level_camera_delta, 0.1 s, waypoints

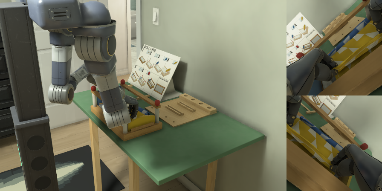R -77 696 1368, 4 100 7, 75 -8 65, 0, tips 15 40 125, 19 52 126, 5 48 126, -13 47 122, -27 49 109. L -179 694 1529, 9 100 0, -90 8 -42, 0, tips 13 -44 123, 23 -50 126, 4 -49 126, -12 -47 122, -28 -50 109. Base. Camera 783, 0 40 92, 100 0 0

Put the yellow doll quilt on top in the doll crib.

R500499500500500500500t501497499i502506499m499511500r500510500l499511501 L500500500500500500500t502507501i499493500m500491500r500487500l500488501 B500500500
